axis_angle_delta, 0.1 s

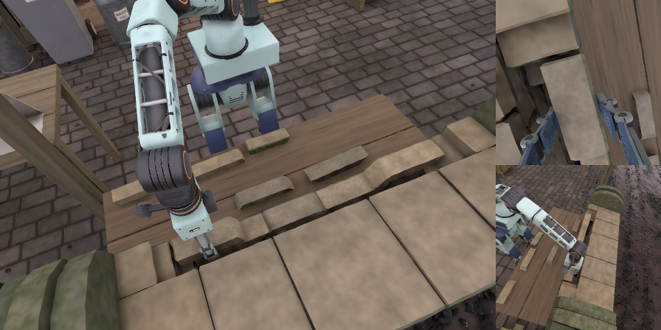R 632 -261 289, 1 0 -100, -100 1 -1, 59. Base. Camera 918 -203 919, -57 13 -81, 36 93 -10

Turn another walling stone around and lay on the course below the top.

position: -0.1 -0.1 -0.3; gripper: 7.2
base: 0.0 0.0 0.0
